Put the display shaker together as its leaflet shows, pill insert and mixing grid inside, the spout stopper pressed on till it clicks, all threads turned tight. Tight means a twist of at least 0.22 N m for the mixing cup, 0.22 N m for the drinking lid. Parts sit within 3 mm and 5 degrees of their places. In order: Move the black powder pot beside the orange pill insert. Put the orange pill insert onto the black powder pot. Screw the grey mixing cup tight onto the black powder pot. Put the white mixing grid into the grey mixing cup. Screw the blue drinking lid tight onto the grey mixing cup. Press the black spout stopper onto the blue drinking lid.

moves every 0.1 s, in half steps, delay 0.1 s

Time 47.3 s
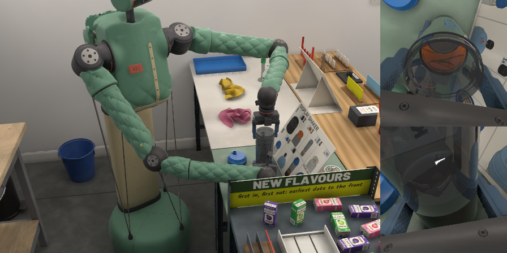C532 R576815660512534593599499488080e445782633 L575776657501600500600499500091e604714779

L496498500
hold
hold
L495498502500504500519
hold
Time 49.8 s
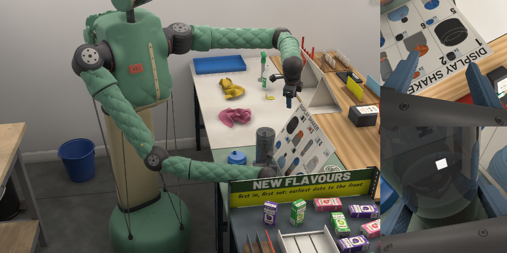C532 R576815660510534593599500489079e445781633 L606736669513594531543467584064e607698778

Re520490509 L543488510511464488488e505446478
Re521492507 L566498509511448483500e505450471
Re520492504 L586516506507434479488e504456468
L591538500496432479500e503476474
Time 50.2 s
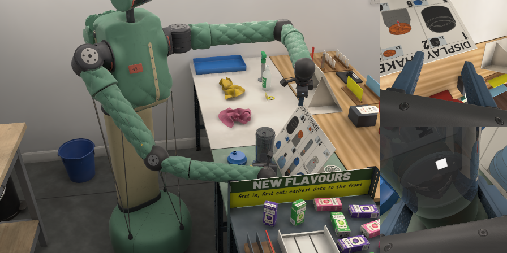C532 R575815660510534593599500489079e445781634 L618735671510590543510457590042e608685775

L585558492486434481496e502502485
L576576487477438485500e502522488
L568588481467440489500e499532497
L561594477463444493500e499536502
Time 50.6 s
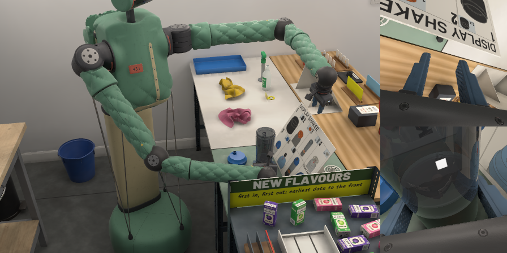C532 R576815660510534593599500489079e445782633 L637750669501594535461469586036e608683773

L556600474459446496500e500538500
L550602473457450499500
L544602470458452502500
L538604469459454507500
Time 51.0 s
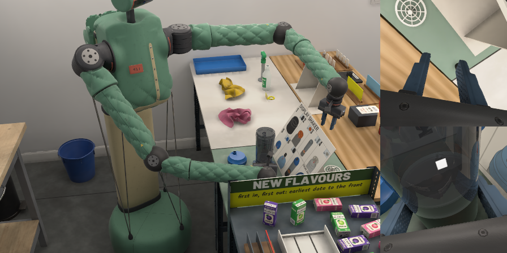C532 R576815660511534593599500489079e445782633 L650772663494600506428492569036e608690777

L533608466460456510500
L526606466463460509500
L516598468470466509500
L507582472479474509500
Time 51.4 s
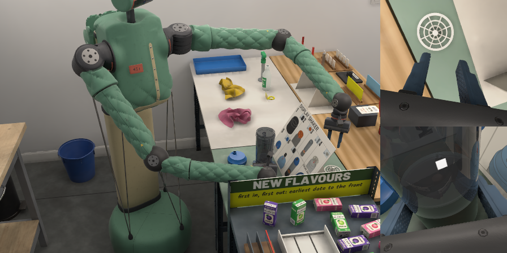C532 R576815660511534593599500489079e445782633 L657795656490597477410501544036e607699777

L499562477485482506500e501538457
L494538485492490502500
L493520492
L495506497500498500500
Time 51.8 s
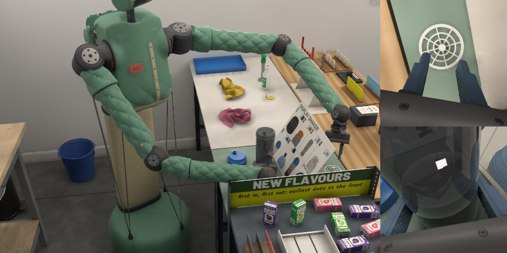C532 R576815660510534593599500489079e445781633 L658807652489594467405500533036e607705773

hold
L497496501
hold
L498500499
L498512495
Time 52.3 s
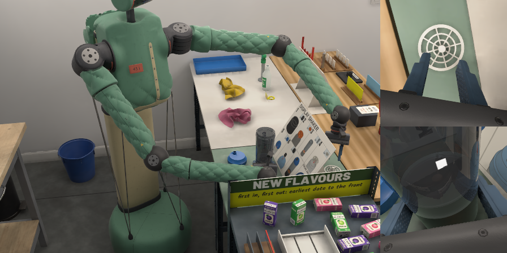C532 R576815660510534593599500489079e445781633 L658808651489594468405500532036e607706773

L497526489
L494536485
L494536485
L494528490
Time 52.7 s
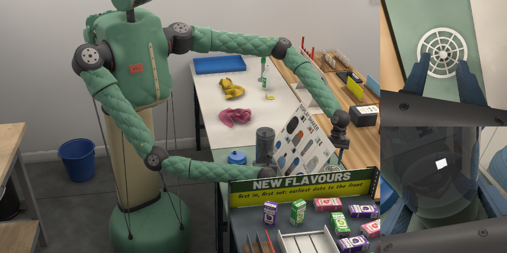C532 R576815660511534593599500489079e445781633 L658814649489594468405500532036e607709769

L492516493
hold
L497496501
L497494501500500500472
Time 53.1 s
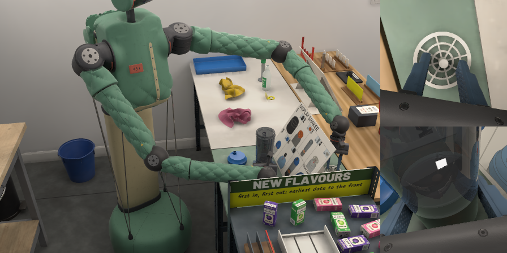C532 R576815660510534593599500489079e445782633 L657819648489594468405500532036e606711766

hold
L497496501
hold
hold
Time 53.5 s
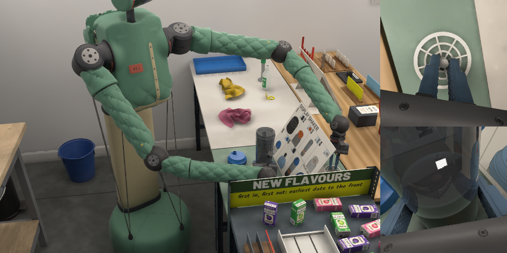C532 R576815660511534593599500489079e445782633 L657819648489594468405500532011e606711766

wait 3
L497482501498500499497
L497466501
L499438502501496498500
L498412503504492497500
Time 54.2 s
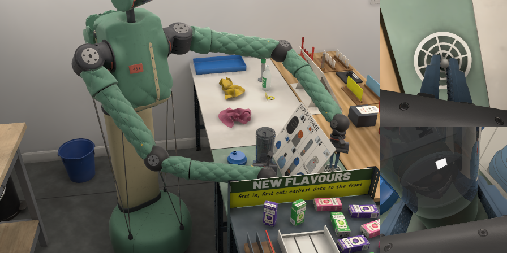C532 R576815660510534593599500489079e445781633 L657816648489594467405500532011e606710768

L497394510504488493500
L499384513505484491500e503454524
L497382517506482490500
L495378518504480489500
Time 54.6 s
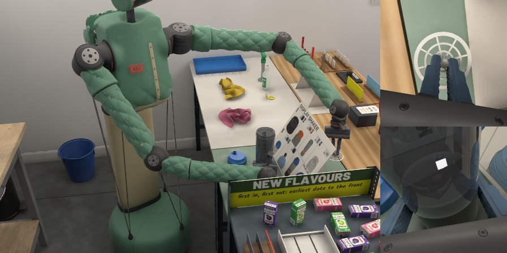C532 R576815660511534593599500489079e445782633 L658796649496595469403504524011e607701776

L491382520504478489500
L486384522504478489500
L474386522504478489500
L461392524503478490500
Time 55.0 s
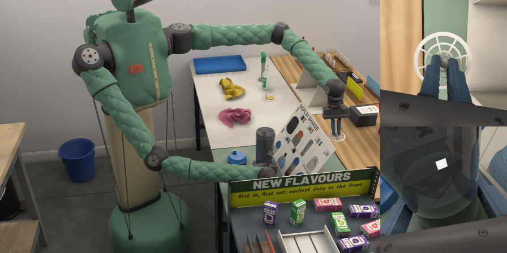C532 R576815660511534593599500489079e445782633 L656770654509596472401512508011e606692786

L445398524499478493500
L429408525497478496500e493482528
L414430523498480499500e493482528
L400448520496480503500
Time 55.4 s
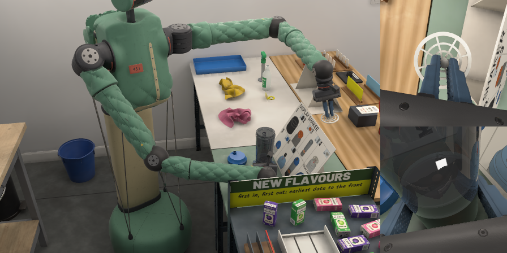C532 R576815660511534593599500489079e445782633 L645749659520595474402518491011e603687796

L386470516494482506500
L382490514495484509500
L380504511494486510500
L381514509494486510500
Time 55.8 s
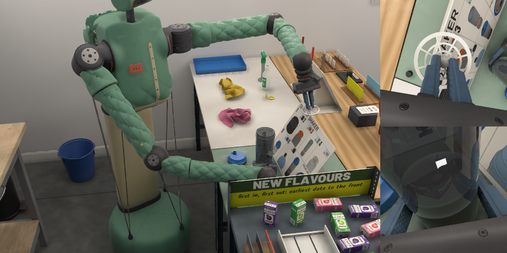C532 R575815660511534593599500489079e445781633 L623742663520594474404514477011e601686803

L381524507494486510500
L382532503494486510500
L385538500492488510500
L392544497493488508500
